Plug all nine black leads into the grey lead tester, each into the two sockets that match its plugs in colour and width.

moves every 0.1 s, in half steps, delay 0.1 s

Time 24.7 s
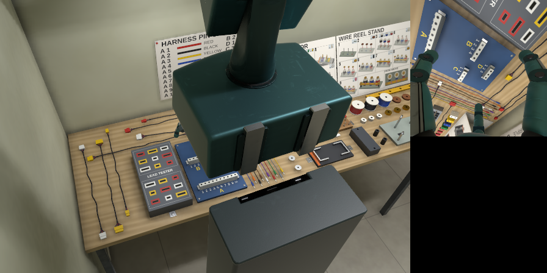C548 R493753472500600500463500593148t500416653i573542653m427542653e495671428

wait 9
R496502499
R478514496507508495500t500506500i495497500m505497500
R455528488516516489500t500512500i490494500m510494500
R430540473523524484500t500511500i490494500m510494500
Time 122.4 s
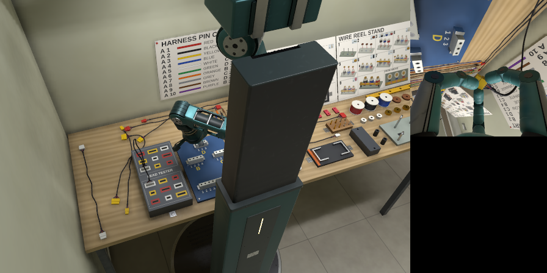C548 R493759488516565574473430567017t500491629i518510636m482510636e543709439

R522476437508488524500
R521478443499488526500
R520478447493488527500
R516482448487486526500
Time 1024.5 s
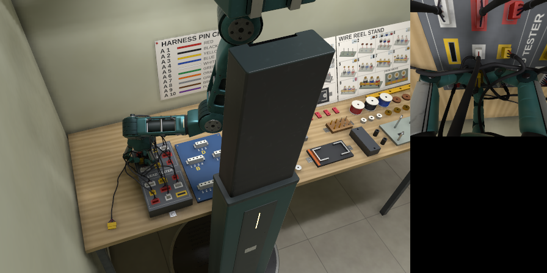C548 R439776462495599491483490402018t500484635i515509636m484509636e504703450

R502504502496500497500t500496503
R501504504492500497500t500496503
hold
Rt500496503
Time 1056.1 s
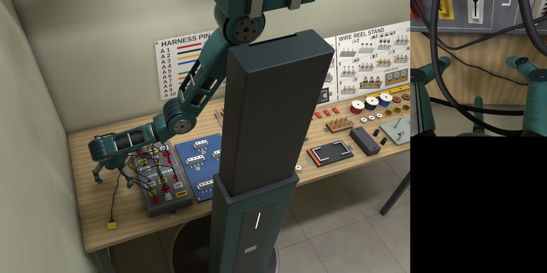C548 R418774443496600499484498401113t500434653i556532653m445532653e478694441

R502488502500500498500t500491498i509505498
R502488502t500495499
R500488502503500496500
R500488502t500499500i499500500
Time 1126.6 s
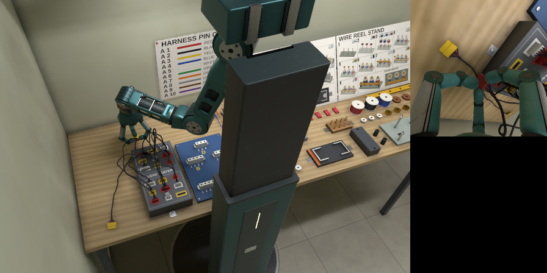C548 R430772485512597478537475410017t500491630i518510636m482510637e492715459

R514508448477500492500t500505499i479488484m521488484
R525514454487500496500
R526510468492500499500i478488484m522487484
R523504486t500502500i478487484m523487483
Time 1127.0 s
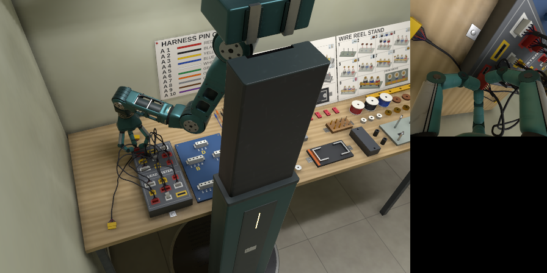C548 R433773473518590461535457417015t500494629i518510637m482510637e491715459

Ri477487483
Rt500502500i476486482m523486482
R500502500m524486481
Rm524486481
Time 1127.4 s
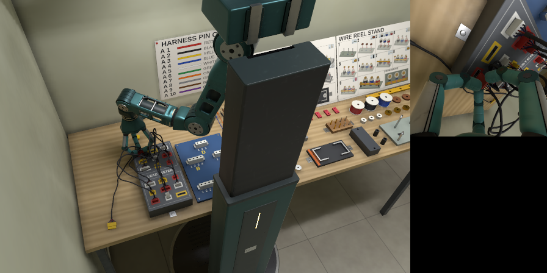C548 R436774471518590460535456417013t500497629i518510638m482510638e494715458

Rt500500501i477487483m523487483
Ri478488484m522488484
R500502500t500498502i480489486m520489486
R498506502498502500500t500490507i492496497m507496497
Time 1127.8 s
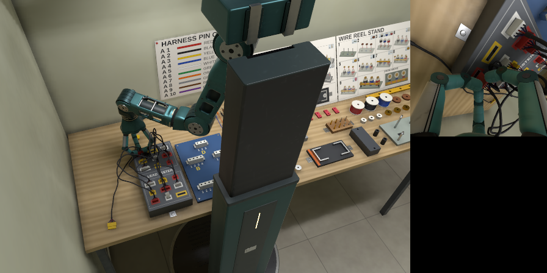C548 R436774471518590460535456417012t500497629i518510639m483510639e494715458

R498510502i491495497m508495496
R500510500i490494495m510494495
R500510502506500503500i489493494m511494494
R499508504517500509500i487493493m512493493
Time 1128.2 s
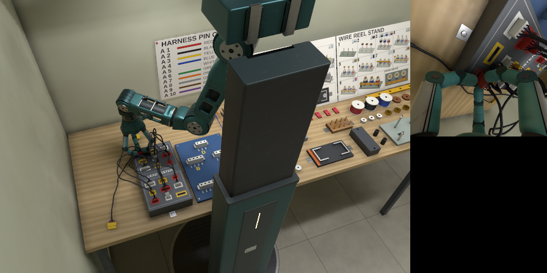C548 R436775472518589459534455418018t500488636i518510640m483510640e493715459

R499506504524500515500i486492492m513492492
R500504502522500512500i485491491m514492491
R500504502519502510500i484491491m515491491
R500504502519500510500i483490490m516490490
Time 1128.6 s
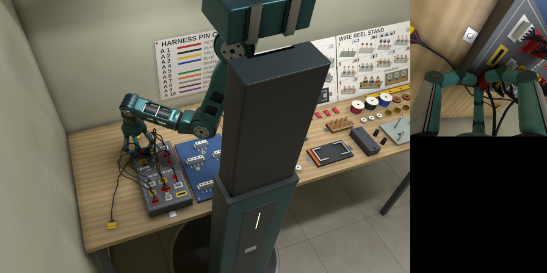C548 R435775473511595471537469412019t500487636i518510640m483510640e498717456

R500504502513500506500i481489489m518490489
R500504500506500503500i480489487m519489487
Ri480488486m520489486
Ri479488485m521488485
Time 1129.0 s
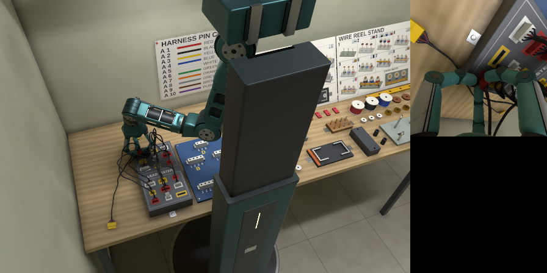C548 R435775473507598480538479410019t500487636i517510641m483510640e502718454

Ri478487483m522488484
Ri477487482m522487482
R500502500i476486481m523487481
R500500500506500501500i475486480m524486480
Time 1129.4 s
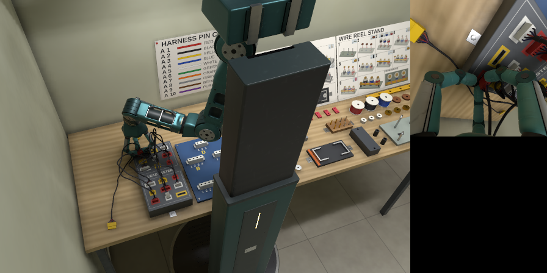C548 R435775473507598480538479410019t500487636i517510640m483510640e502718454

R500498500512502502500i474485478m525486479
R500498500516502503500i474485477m526485478
R500498500516500503500i473484476m527485477
R502500500512500502500i472484474m528484475
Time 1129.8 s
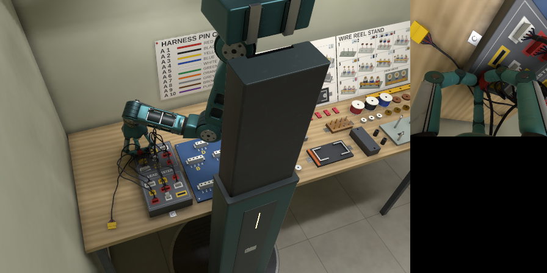C548 R435775473506599487537485408019t500487636i517510641m483510640e503718453

Rm528484474
Ri472484473m528484473
Ri472484472
Rm528484472
R498500502498500498500i472484471
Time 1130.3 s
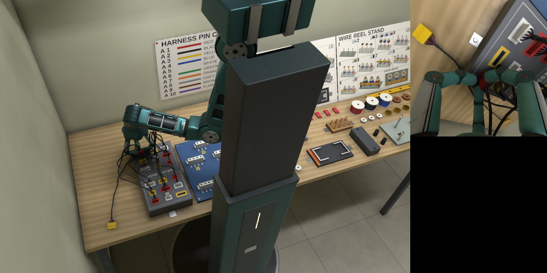C548 R435775473505600492537490408019t500487636i517510640m483510640e504718452

R497500504496502497500m529484471
R500502502494504497500
R500504500494502497500
R500504500496500497500
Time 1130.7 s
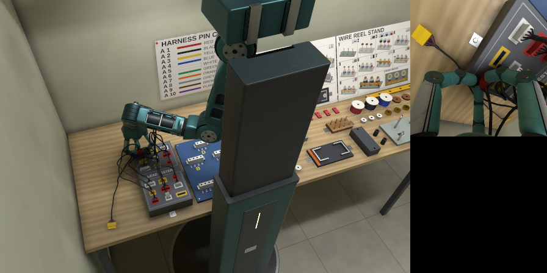C548 R435775474507599489536487407019t500487636i517510640m483510640e502718453

R500506502496500499500
R500506502496500499500
R500506500
hold
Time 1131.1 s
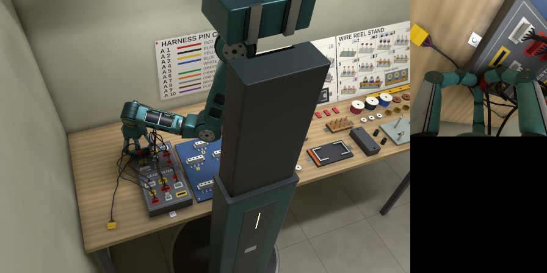C548 R435775474508599486536484408019t500487636i517510640m483510640e501717453

hold
R500506500498502502500
R502506500495504503500
R502508500496502501500
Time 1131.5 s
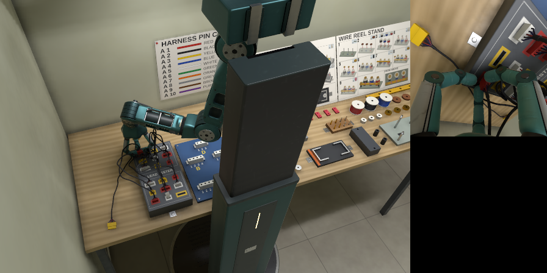C548 R435776474508599485535483408019t500487636i517510640m483510640e501718453

R500510500496500499500
R500512500496500499500
R500514498496500499500
R502518498496500497500
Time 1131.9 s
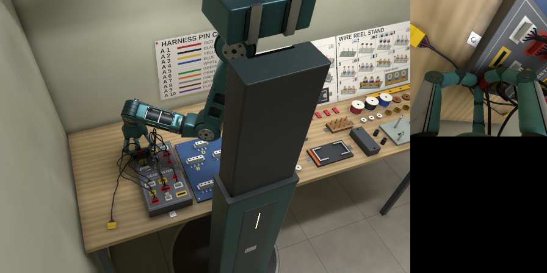C548 R435776474507598481534480408019t500487636i518510640m483510640e501717454

R502518498496500497500
R502520498i471483472
R502520498
R502522498
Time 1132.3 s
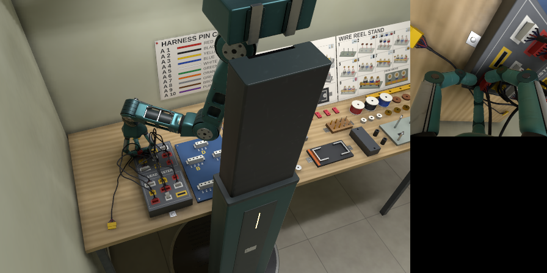C548 R435777474508597479534477409019t500487636i518510639m483510639e500717454

R502524498
hold
hold
Rt500502499i483490486m517490486
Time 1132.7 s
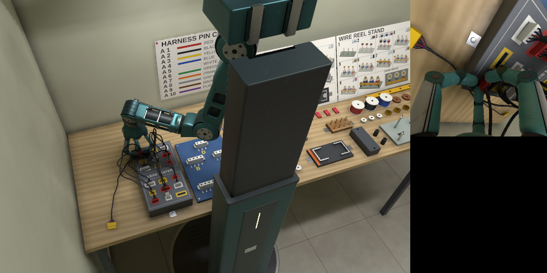C548 R435778474508597479534478409018t500489635i518510638m483510638e500717454

Rt500507495i481489485m519489485
Rt500509493i478487482m522487482
R502514500502500500500t500501497i484491488m516491488
R502514500504500501500t500487505i495497496m504498496
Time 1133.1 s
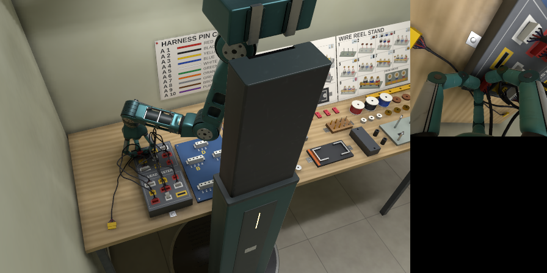C548 R435778474508597479534477409014t500495630i518511637m483510637e500717454

R502512498508500503500t500478508i504502499m495503499
R502510498509500504500i505503500m494504500
R502510500511500504500t500485505i506503501m493504501
R502510500509500504500t500487506i505503501m497502501
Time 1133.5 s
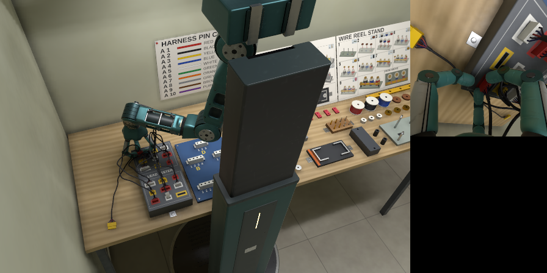C548 R435778473507598484534482408027t500482632i520512636m480512636e501718453

R502510498506500503500t500488506
Rt500490506
R502510500t500491506
Rt500502499
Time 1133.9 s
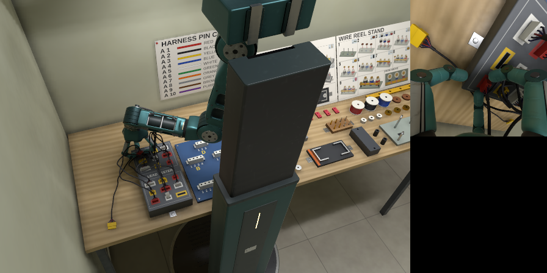C548 R435778474504599489535488407040t500469638i524514636m477513636e503718453

Rt500506498i502501502
Rm499501502
Rt500500499i504502502m496502502
R502504500m495503502
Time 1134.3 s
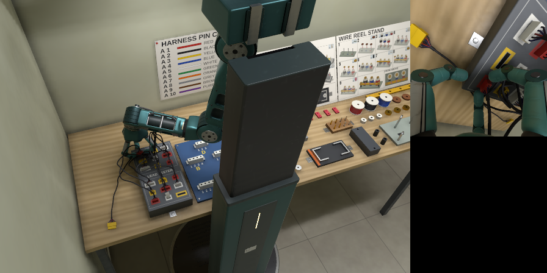C548 R435778474504599489535488407038t500472637i524514635m477513635e503718453

R502500502i505503502
R501496508i505503502m495503502
R497494516
R491490529i502501501m499501500
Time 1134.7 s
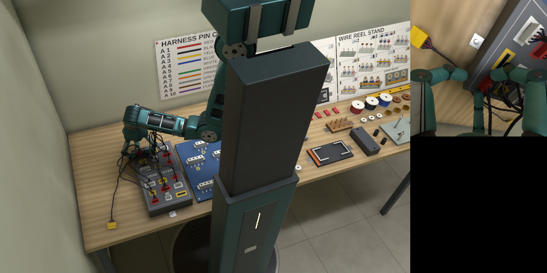C548 R435778475505599488535488407045t500470637i527516637m473516637e503718453

R484486544i500500501m502499499
R480480555i498499499
R477478557i497498499
R480478555
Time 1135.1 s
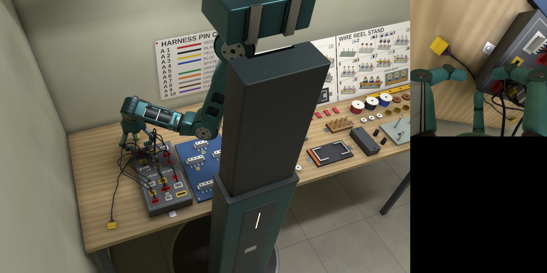C548 R432775483505599488535487407046t500470637i529516638m473516637e499717455

R483478550
R488484530
R496494511
hold
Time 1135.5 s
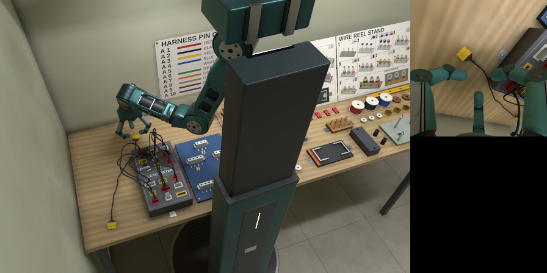C548 R428771493505599488535487407044t500470637i526515637m474515637e493715460

hold
hold
R500492500e500492500
R500478500e500478500
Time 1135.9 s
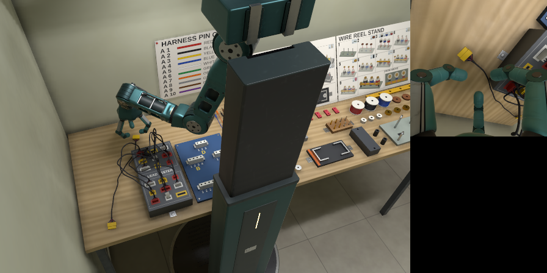C548 R428770494505599489535488407044t500470637i526515637m474515637e493715460

R500462500e500464500
R500452500e500458500
R500450500e500458500
R500456500e500458500
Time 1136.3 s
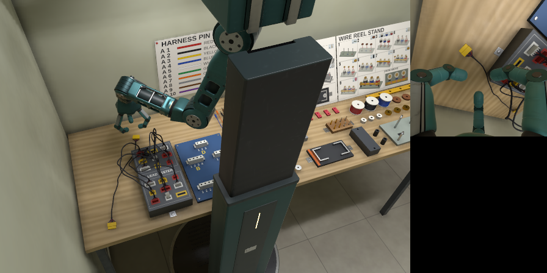C548 R428761494505599489535488407044t500470637i526515637m474515637e493708460

R500460500e500458500
R500468500e500458500
R500484500e500472500
hold
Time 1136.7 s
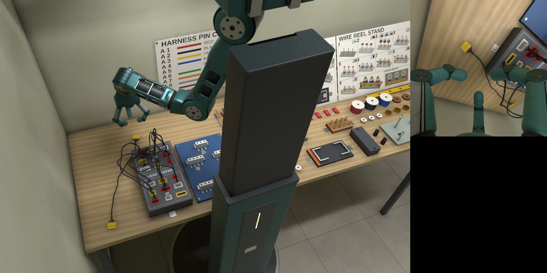C548 R428753494505599489535488407044t500470637i526515637m474515637e493699460

hold
hold
hold
R523504510500516500500t500503500i498499500m502499500
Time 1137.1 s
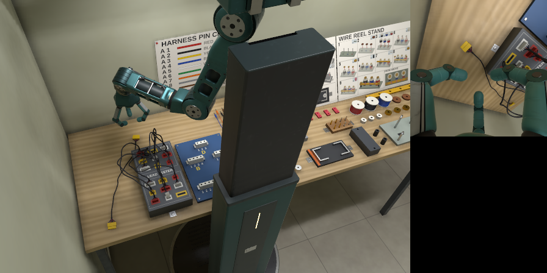C548 R428754494505599489535488407044t500470637i526515637m474515637e493698460

R545508522502532498500t500506500i495497500m504497500
R566512530504546499500
R579516537504556499500t500504500i495497500m504497500
R585520534504562499500t500503500i496498500m504497500
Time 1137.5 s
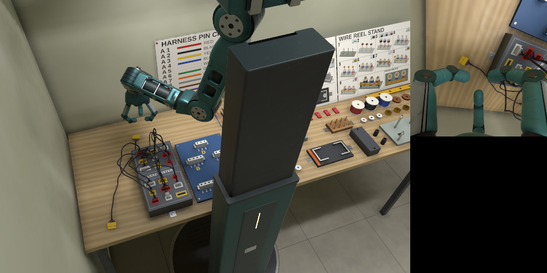C548 R439756499502599489508489401034t500476637i522513637m477513637e497699459

R585520526502562500500m504498500
R584524509499560504500t500502498i494496496m506497497
R582528495499560508500t500501500i499500500m501499500
R578528484498560510500t500502499i496497498m504497498
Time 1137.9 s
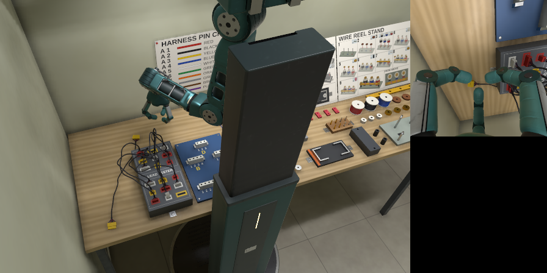C548 R457761503495599490463489408024t500479636i517510635m483510635e507701457

R572524475498560510500t500500501i502501501m499501501
R559522458500560510500i502501501
R543520443504560513500
R532518439504556513500
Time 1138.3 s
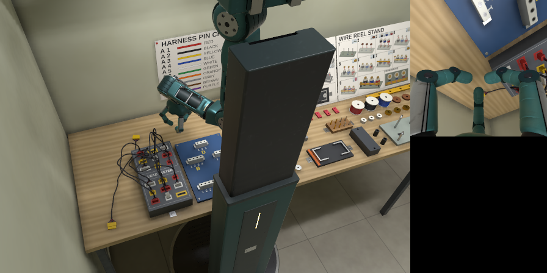C548 R471766495482598495427484433024t500479636i518510636m482510636e520702448

R526514438504554513500
R519510440504550513500
R514508444504546511500
R512506447504542511500
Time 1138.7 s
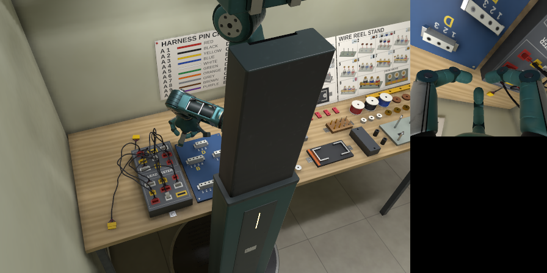C548 R476769482473596508409478466025t500479637i518510636m482510636e532700442

R511506449504540511500
R513504450504538511500
R515502452502538509500
R519502453501538508500
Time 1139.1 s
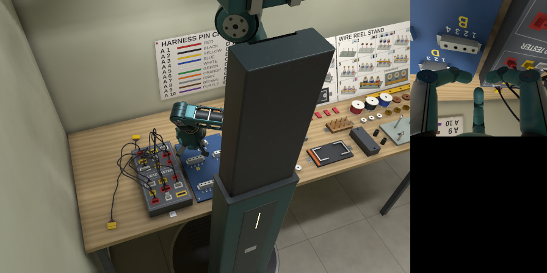C548 R479770471471593521404472493025t500479637i518510636m482510636e541698444

R521502453498538510500
R521500453498536510500
R519500453499536508500
R519498451495536507500
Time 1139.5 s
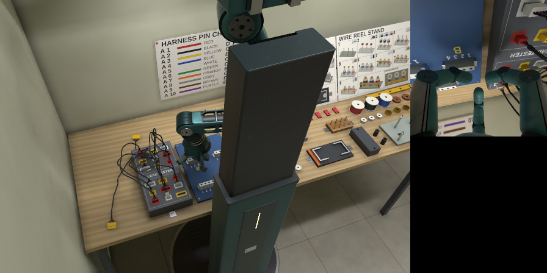C548 R483770461472591529408465520025t500479637i518510636m482510636e547697451

R520498449493538507500
R520496447491540506500
R519496442489542504500
R516496436487544504500
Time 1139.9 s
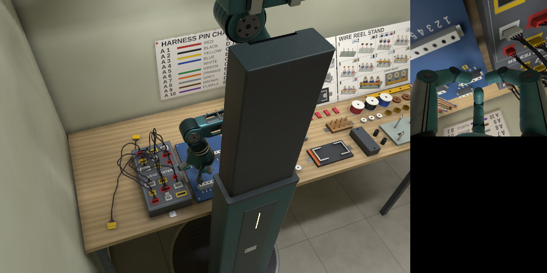C548 R488769450477592533420463547025t500479637i518510636m482510636e548696460

R511494431485546505500
R502492423481550505500
R490492413479554504500
R470494409477550502500
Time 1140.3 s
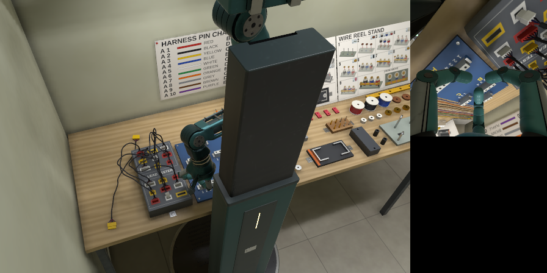C548 R491768435486594530443468575025t500479637i518510636m482510636e543696467

R448498409478540500500
R425502421482528499500
R414504437486518497500
R423504464494508499500
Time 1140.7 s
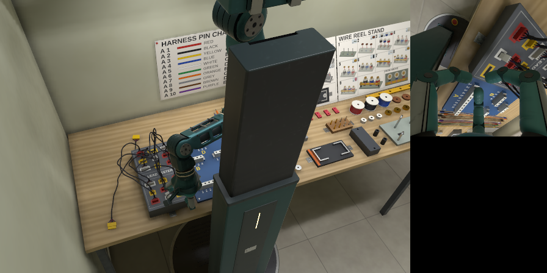C548 R479768417493598520465479591025t500479637i518510636m482510636e532700461

R448504486502502502500
R474502499
hold
hold
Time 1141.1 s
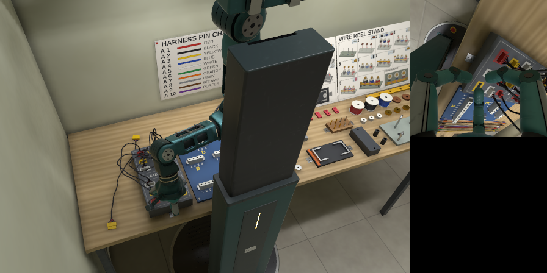C548 R469769414494598520468479592025t500479637i518510636m482510636e522702454

hold
R494500513496500499500
R489498526492500497500
R489502528
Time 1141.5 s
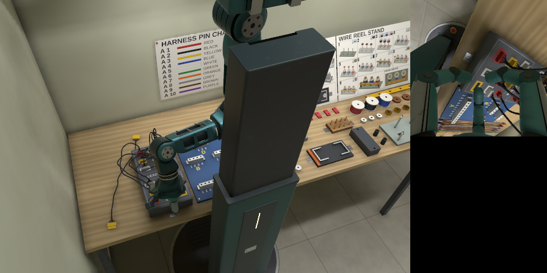C548 R468768416494598518467481593025t500479637i518510636m482510636e523702454

R491508525
R494514519
R496516513
R497514508
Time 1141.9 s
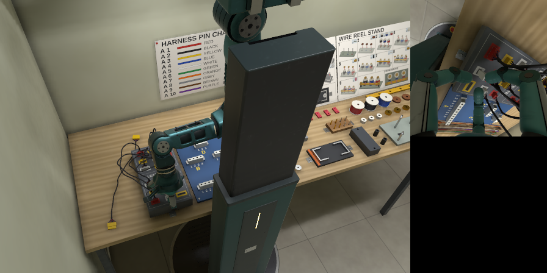C548 R466771420495599516467483593025t500479637i518510636m482510636e524702453

R497510504
R500506500
R500502500
hold
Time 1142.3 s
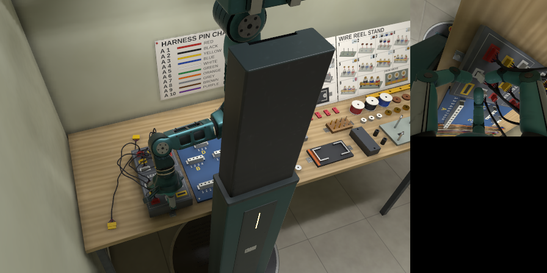C548 R466772421495599516467483593025t500479637i518510636m482510636e524702453

hold
R500506502
R499512504
R500512502
R500508500
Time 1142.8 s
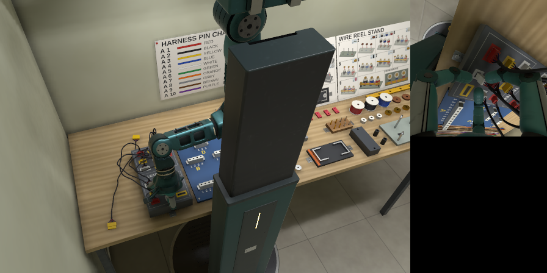C548 R466774422495599516467483593025t500479637i518510636m482510636e523702453

hold
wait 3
Rt500503500i498499500m502499500
Rt500505500i493496500m507496500
Rt500505500i496497500m508495500
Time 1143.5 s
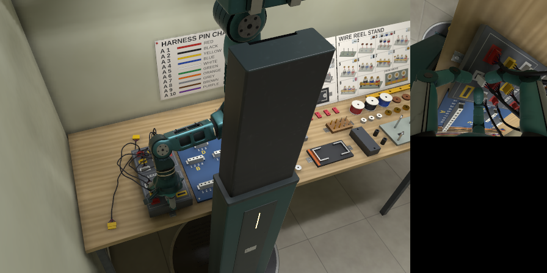C548 R466775421495599516467483593025t500480637i518510636m482510636e523702453

Rt500504500i495497500m504498500
Rt500504500i500500499m500500499
Rt500504500
Rt500500499i496498498m504498498
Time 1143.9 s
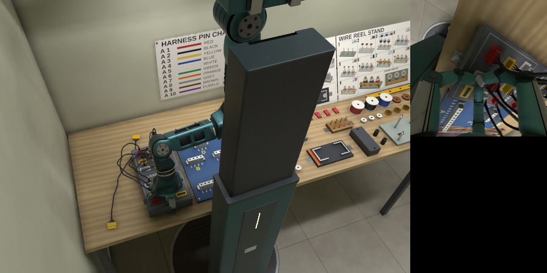C548 R466775422495599516467483593015t500486637i514508637m486508637e523702453

Rt500503496i490494494m510494494
Rt500508493i484491488m517490488
Rt500512491i479488483m521488482
Rt500508495
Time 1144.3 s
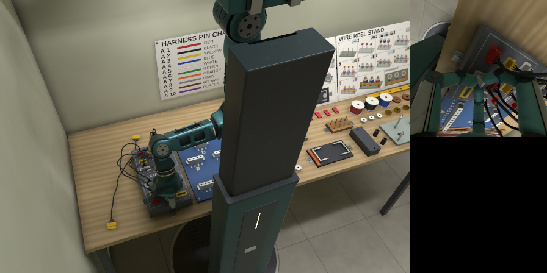C548 R466775422495599516467483593011t500491633i514508637m486508637e523702453

Rt500503499
Rt500499502i480489484m520488483
Rt500498502i481489485m519489484
Rt500497502i483490487m518490486
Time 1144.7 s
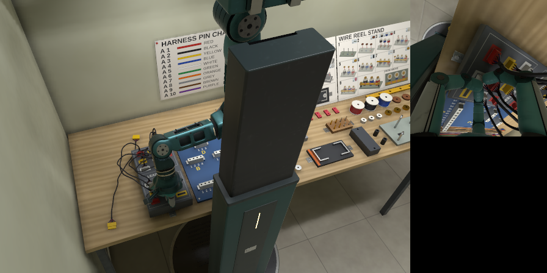C548 R466775422495599516467483593007t500498629i514508637m486508637e523702453

Ri484491488m517490487
Rt500498501i485491488m516491488
hold
Ri484491488
R500500500500500502500t500501499i483490487m517490486
R500502500501504506500m518490486
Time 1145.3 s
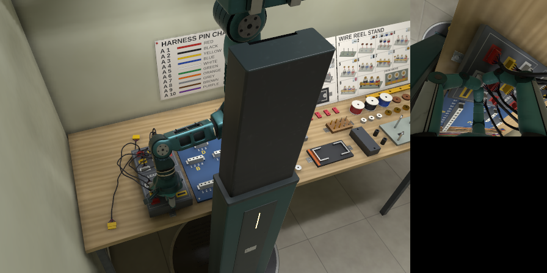C548 R466775422495599516467483593009t500495630i514508637m486508638e523702453

R502504500504506511500i483490486
R502504498506504511500
R501504496507502507500
R501506496506500503500
